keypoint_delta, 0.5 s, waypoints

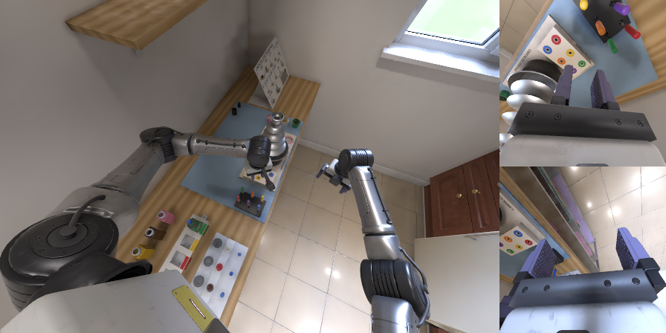R 335 632 266, 0 100 0, 77 0 -64, 94. L 30 622 295, 0 100 1, -97 0 -23, 30. Base. Camera 1662, 0 88 47, 100 0 0

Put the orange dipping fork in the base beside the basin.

R500500500 L482574455498501511501501484
